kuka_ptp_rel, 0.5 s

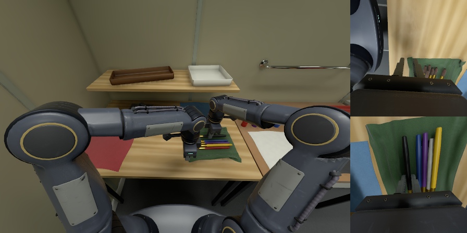R joints -5 25 5 93 -24 66 -71, 476 -197 24, 0 0 -100, -100 -2 0, 14. L joints -38 30 16 98 -21 72 -28, 330 -55 67, 0 1 -100, 100 0 0, 24. Torso joints 309. Base. Head 0 42. Camera 56 -1 549, 74 0 -67, 0 -100 0

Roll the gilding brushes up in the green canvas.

R: PTP_REL {A1 -0.37, A2 -1.75, A3 0.27, A4 0.58, A5 0.30, A6 1.29, A7 0.09}
R: GRIP(11.1)
